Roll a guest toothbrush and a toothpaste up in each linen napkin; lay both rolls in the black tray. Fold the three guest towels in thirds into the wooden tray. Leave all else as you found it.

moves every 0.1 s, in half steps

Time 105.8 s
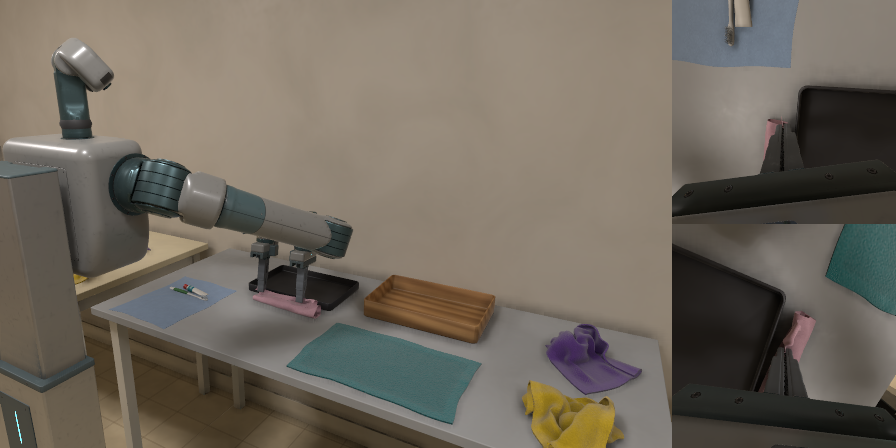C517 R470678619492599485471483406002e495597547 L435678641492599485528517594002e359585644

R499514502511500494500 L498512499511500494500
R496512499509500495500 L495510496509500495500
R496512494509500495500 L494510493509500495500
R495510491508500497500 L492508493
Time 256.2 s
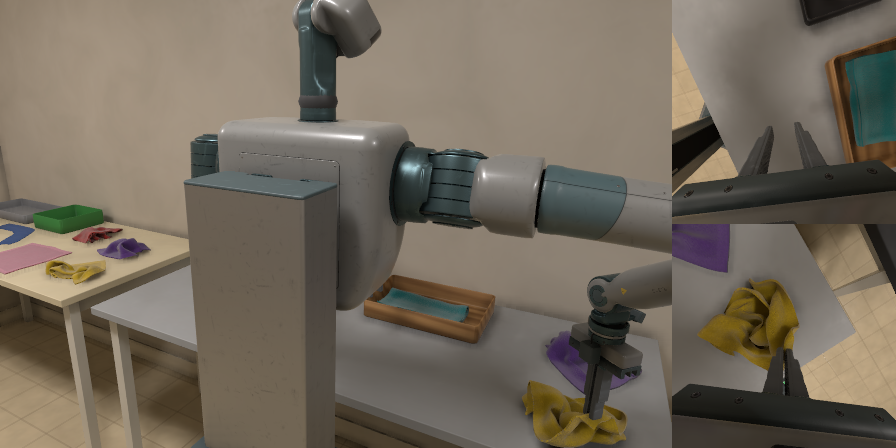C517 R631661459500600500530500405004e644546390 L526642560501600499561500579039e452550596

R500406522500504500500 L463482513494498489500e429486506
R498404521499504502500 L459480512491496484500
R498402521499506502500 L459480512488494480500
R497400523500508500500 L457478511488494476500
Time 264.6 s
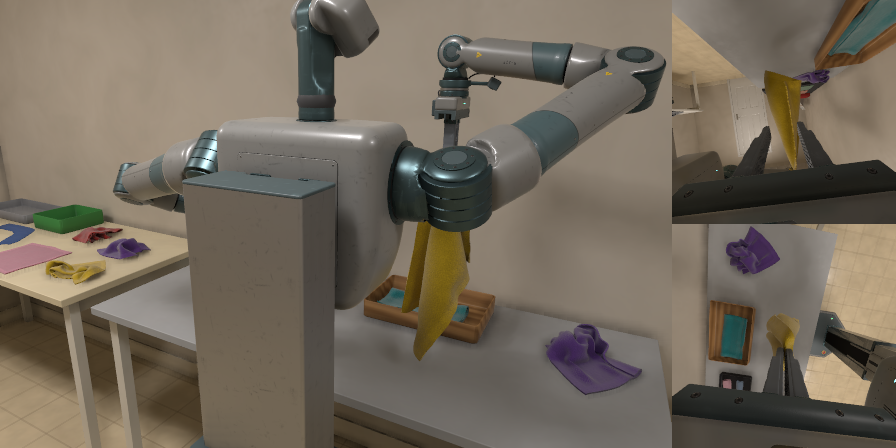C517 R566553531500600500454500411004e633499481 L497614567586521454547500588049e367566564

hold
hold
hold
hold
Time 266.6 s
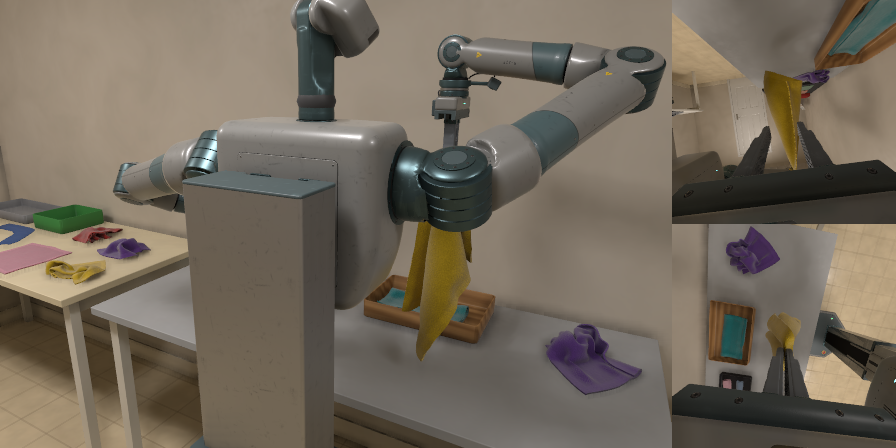C517 R566553531500600500454500411004e633499481 L497614567586521454547500588049e367566564

hold
hold
hold
hold
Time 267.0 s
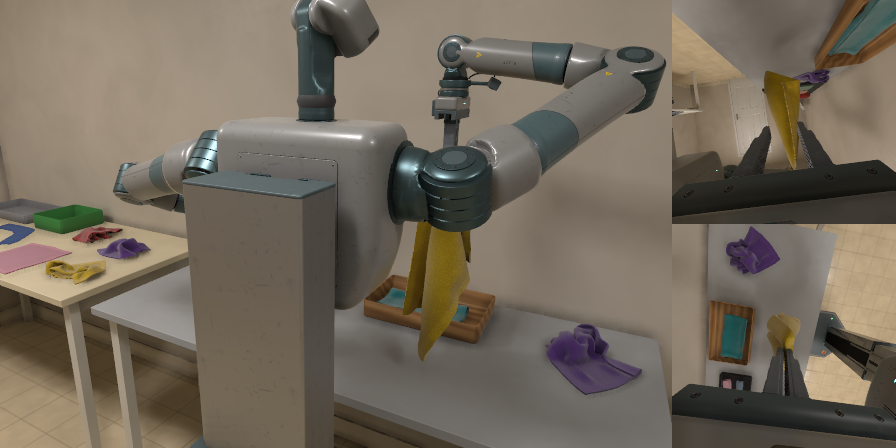C517 R566553531500600500454500411004e633499481 L497614567586521454547500588049e367566564

hold
hold
hold
hold
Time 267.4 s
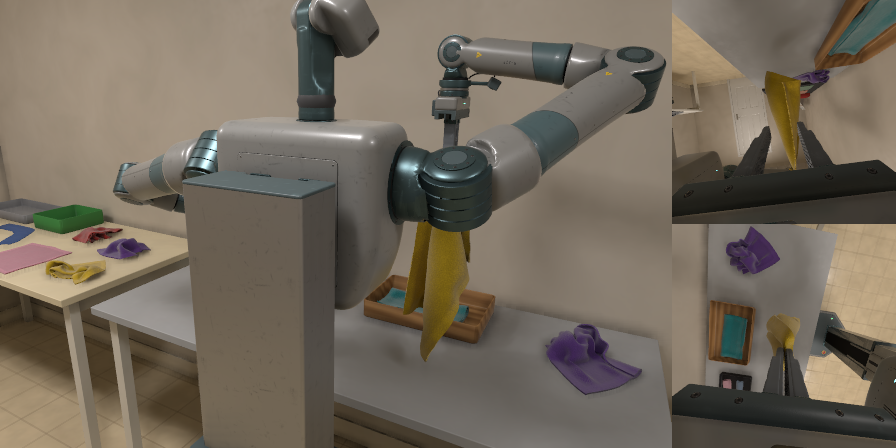C517 R566553531500600500454500411004e633499481 L497614567586521454547500588049e367566564

hold
hold
hold
hold
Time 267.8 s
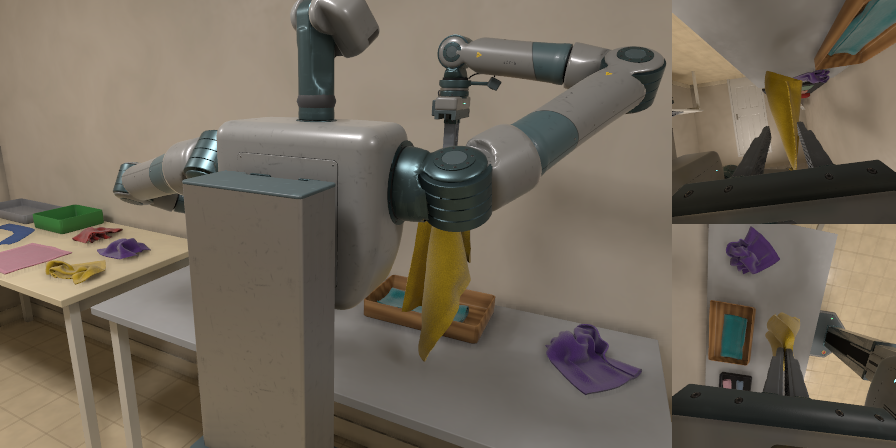C517 R566553531500600500454500411004e633499481 L497614567586521454547500588049e367566564

hold
hold
hold
hold
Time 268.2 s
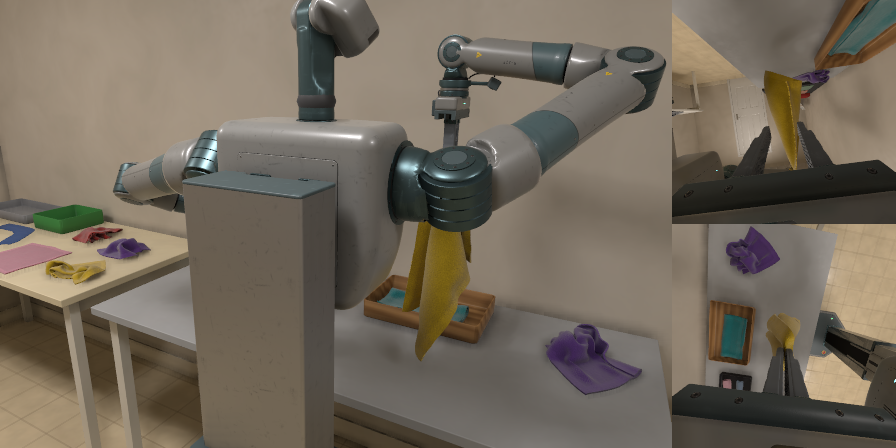C517 R566553531500600500454499411004e633499481 L497614567586521454547500588049e367566564

hold
hold
hold
hold
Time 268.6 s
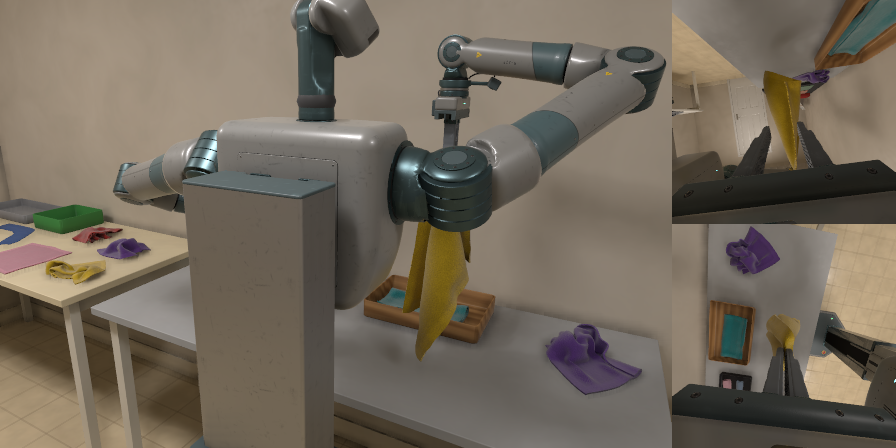C517 R566553531500600500454500411004e633499481 L497614567586521454547500588049e367566564

hold
hold
hold
hold
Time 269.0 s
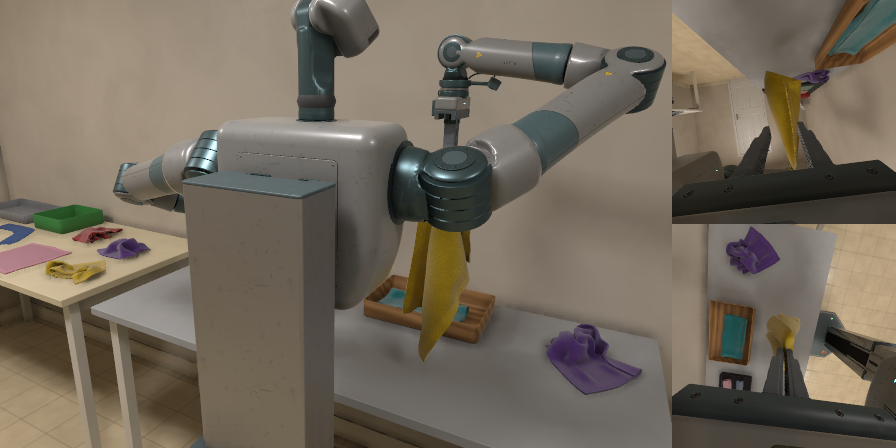C517 R566553531500600500454500411004e633499481 L497614567586521454547500588049e367566564

hold
hold
hold
hold
L509506495500500500503e510502508
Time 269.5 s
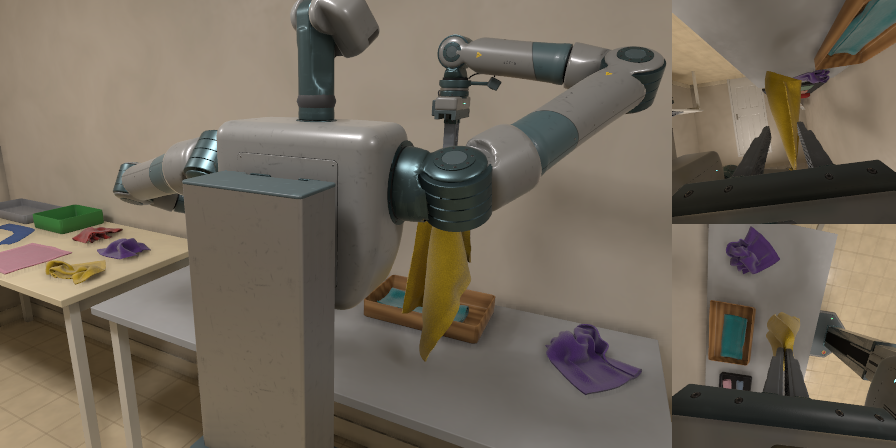C517 R566553531500600500454500411004e633499481 L497614567586521454547500588051e367566564

L516514491
L532530485
R501498496 L545544479
L560556474
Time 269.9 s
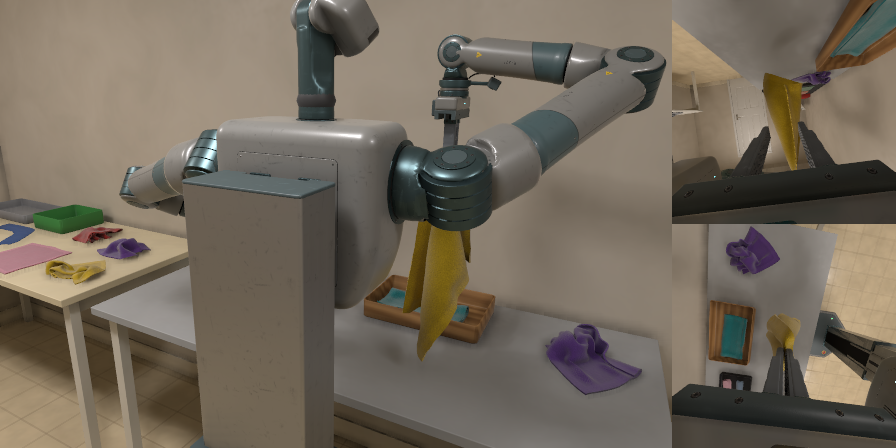C517 R566553531500600500454500411004e634499481 L502619565586521454547500588052e371569566

L570566470500500500503
L578570466
L581570463
L582564466e571562522
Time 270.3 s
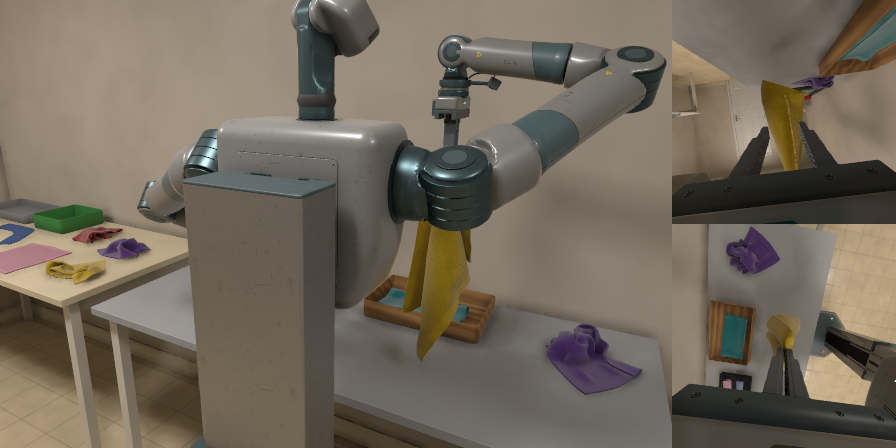C517 R566553531500600500454500411004e634499481 L514630560586520454547500588055e380579569

L580556465e569554521
L581548463e570550519
L582540461e571548515
L585536460e574546514
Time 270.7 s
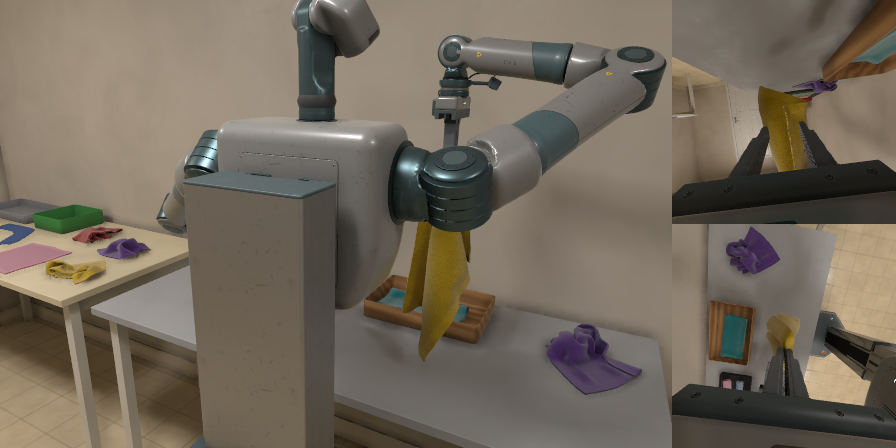C517 R566553531500600500454500411004e633499481 L527638554586520454547500588055e391588572

L584532462
L573526467
L558516473
L534508484
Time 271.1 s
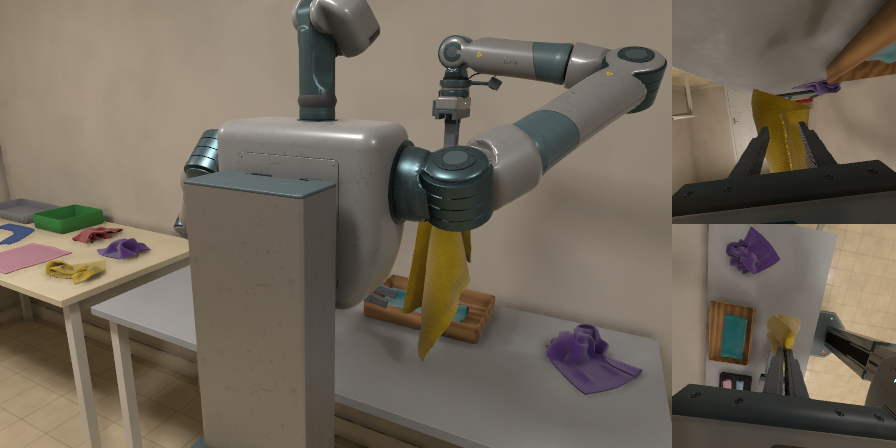C517 R566553530500600500454499411004e633499481 L539642550586520454547500588055e402595574

hold
L504500495
hold
hold
hold
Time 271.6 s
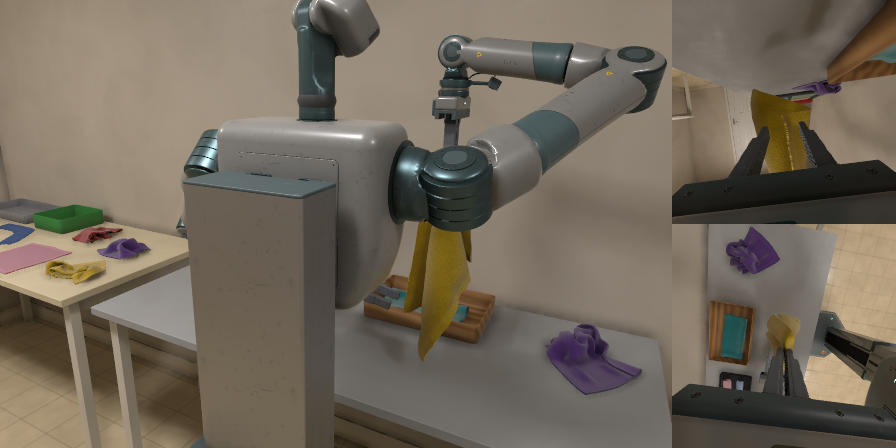C517 R566553530500600500454500411004e633499481 L540643549586521454547500588055e404595574

hold
hold
hold
hold
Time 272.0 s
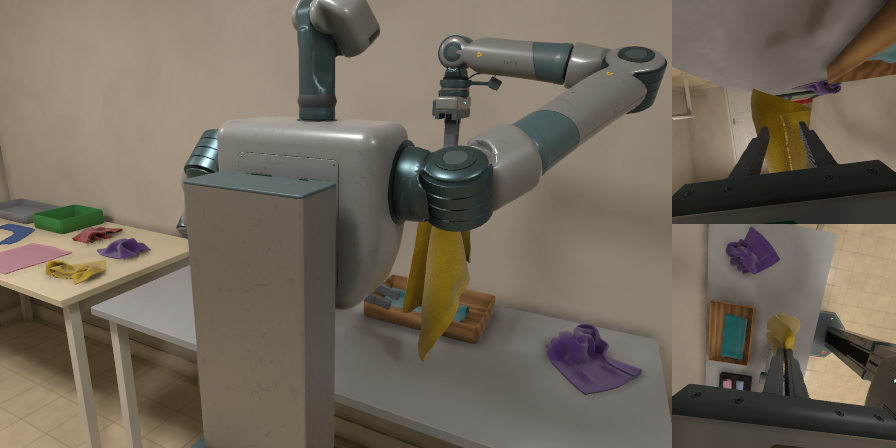C517 R566553530500600500454499411004e633499481 L540643549586521454547500588055e404595574

L514502493
L529506488500500500497
L549510479
L562512473
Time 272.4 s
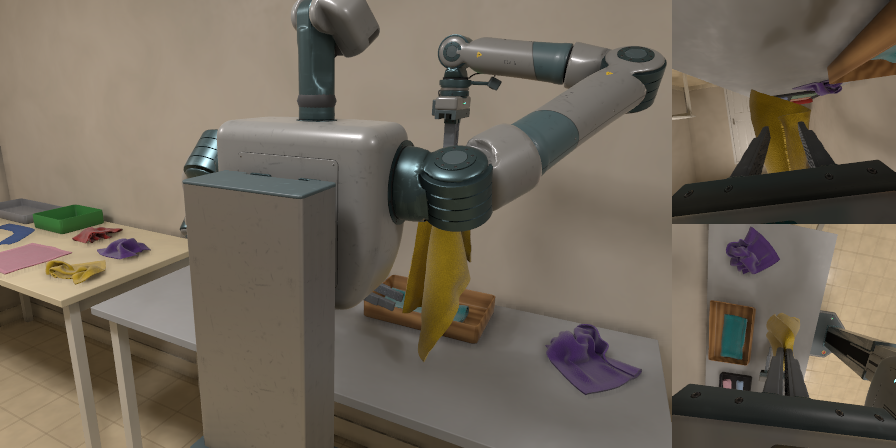C517 R566553530500600500454500411004e633499481 L544644548586520454547500588052e407597574

L564512474
L554510476
L534506485
hold
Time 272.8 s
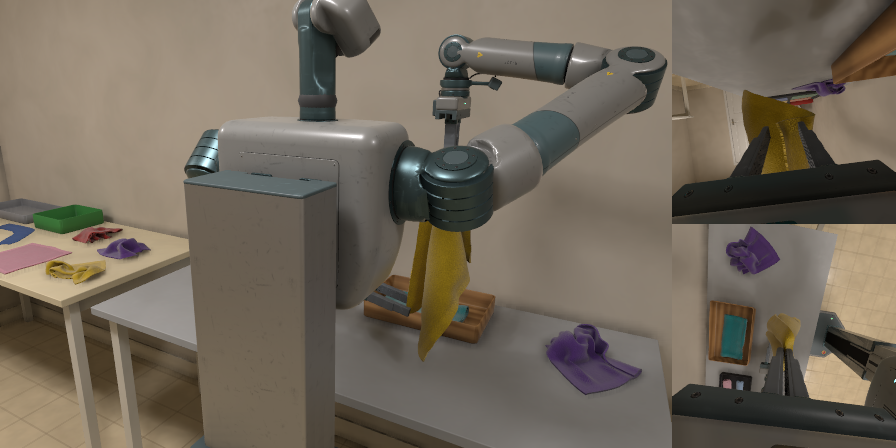C517 R566553530500600500454499411004e633499481 L553646544586520454547500588052e415601575

hold
L501498498502500501486
hold
hold
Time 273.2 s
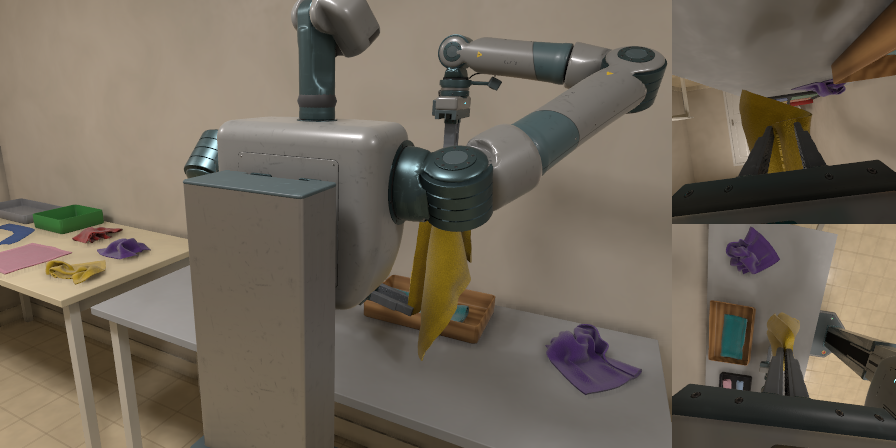C517 R566553530500600500454500411004e633499481 L554646544586521454547500588038e416600575

hold
hold
hold
hold
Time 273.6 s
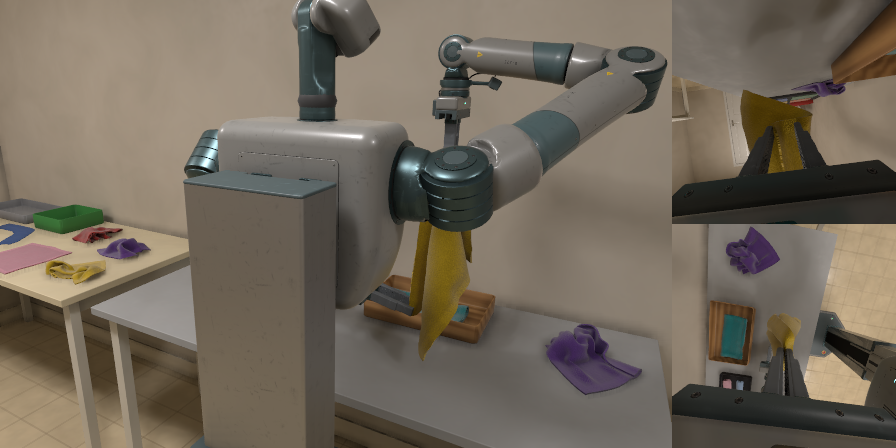C517 R566553530500600500454499411004e633499481 L554646544586521454547500588038e416600575

hold
hold
hold
hold
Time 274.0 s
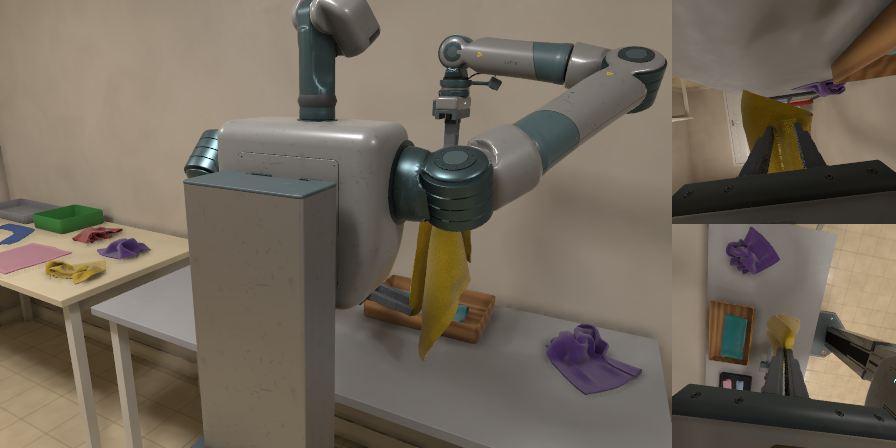C517 R566553530500600500454500411004e633499481 L554646544586521454547500588038e416600575

hold
hold
hold
hold
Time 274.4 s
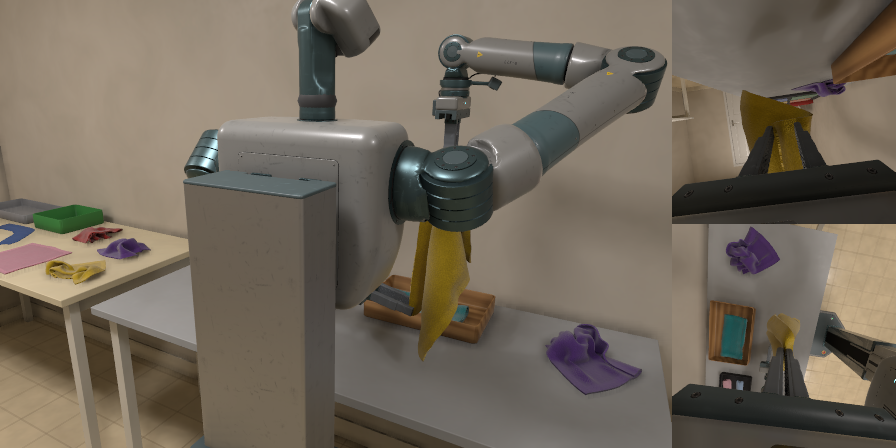C517 R566553530500600500454500411004e633499481 L554646544586521454547500588038e416600575

hold
hold
hold
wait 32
L499498497500500500490
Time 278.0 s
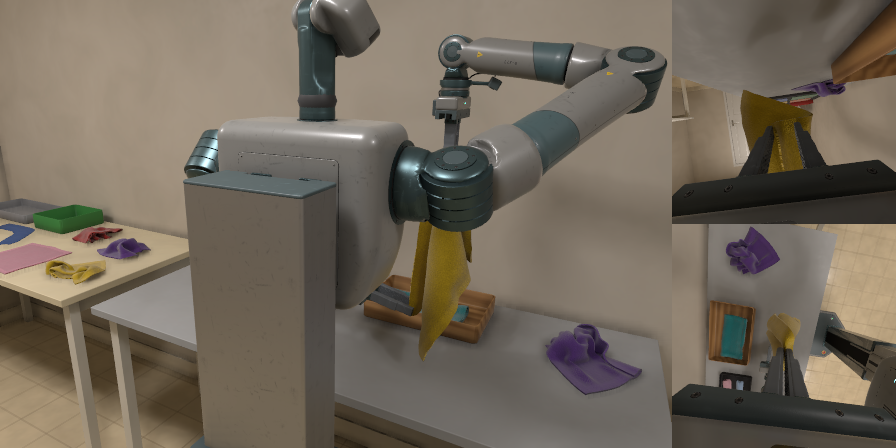C517 R566553530500600500454500411004e633499481 L554646544586521454547500588038e416600575

L499498497500500500490
L499498497500500500490
L499498497501500498496
hold
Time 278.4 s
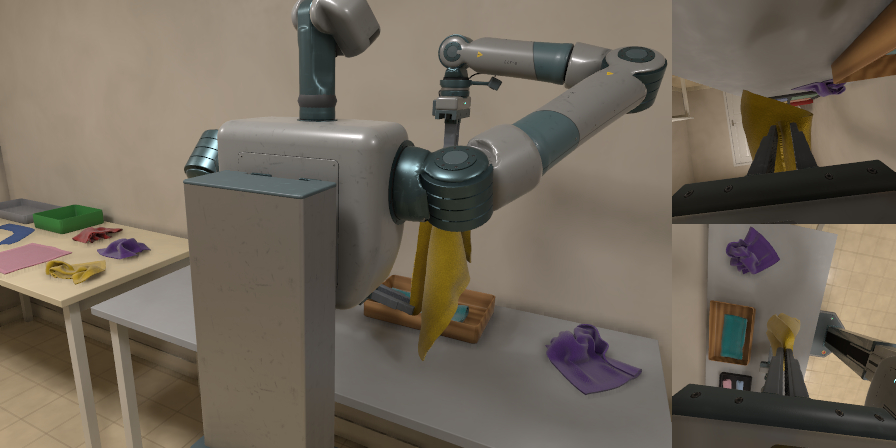C517 R566553530500600500454499411004e633499481 L554646544586521454547500588024e416600575

hold
L501498498500500500500
hold
L501498498500500500490
hold
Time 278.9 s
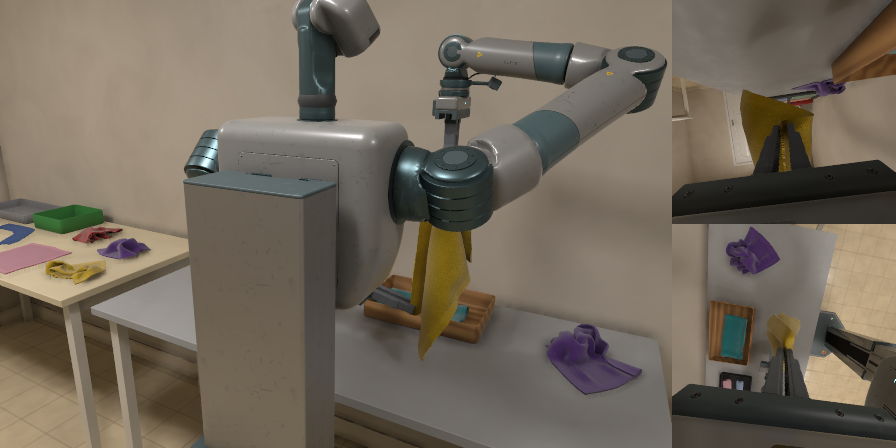C517 R566553530500600500454500411004e633499481 L554646544586521454547500588014e416601575

L498498499500500500497
hold
hold
hold
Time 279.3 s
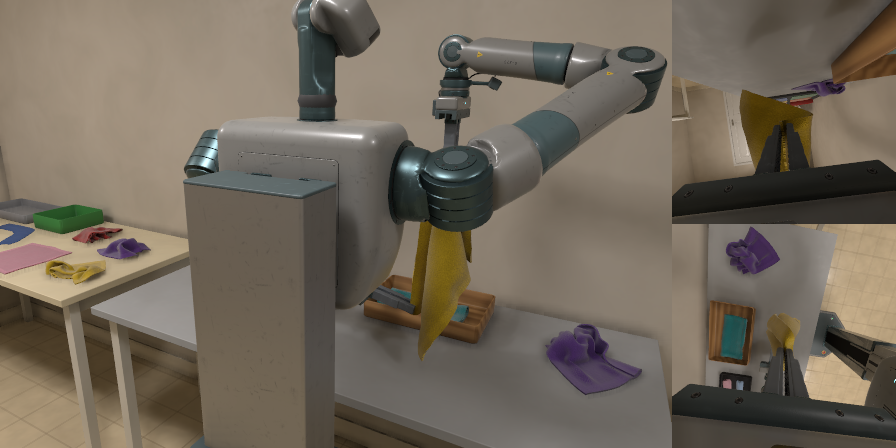C517 R566553530500600500454500411004e633499481 L554646544586521454547500588011e416601575

L499498497500500500495
L499498497500500500495
hold
hold
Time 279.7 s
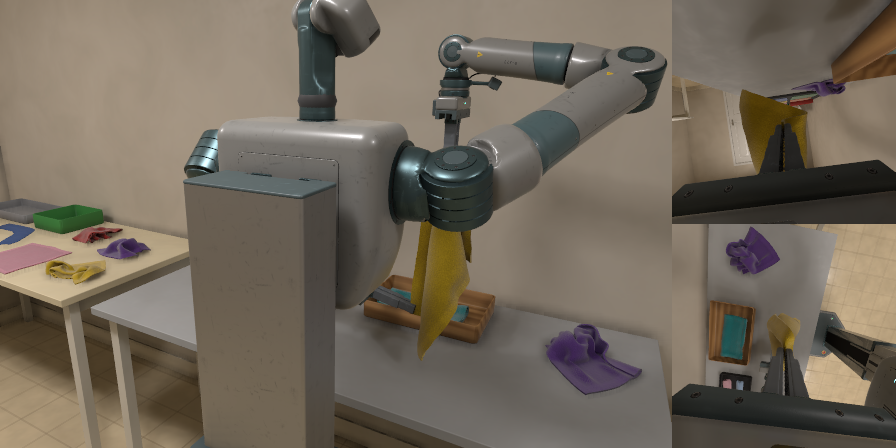C517 R566553530500600500454499411004e633499481 L554646544586521454547500588004e416601575

hold
hold
hold
hold
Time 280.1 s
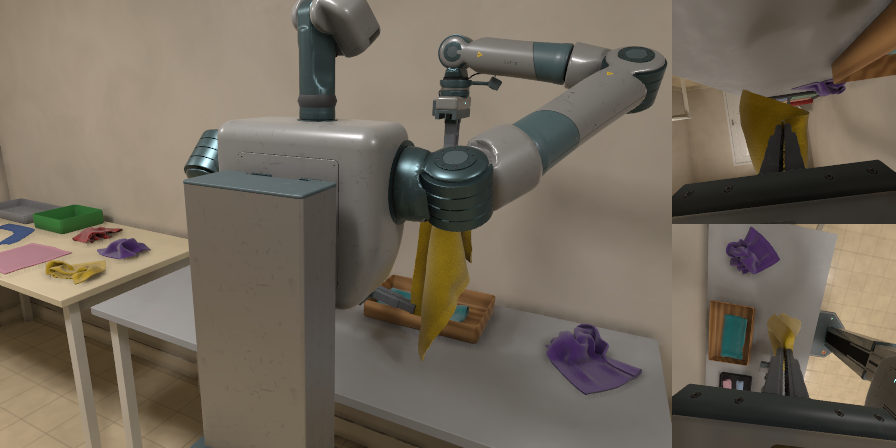C517 R566553530500600500454500411004e633499481 L554646544586521454547500588004e416601575

hold
hold
hold
hold
hold
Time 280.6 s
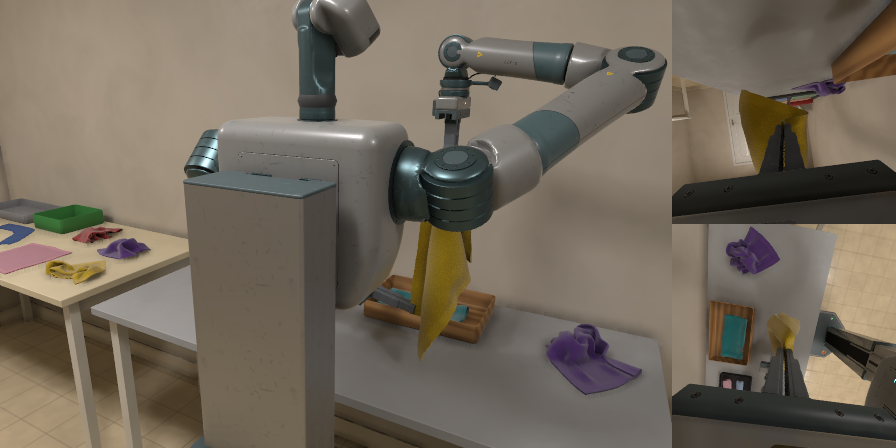C517 R566553530500600500454500411004e633499481 L554646544586521454547500588004e416601575

hold
hold
hold
hold
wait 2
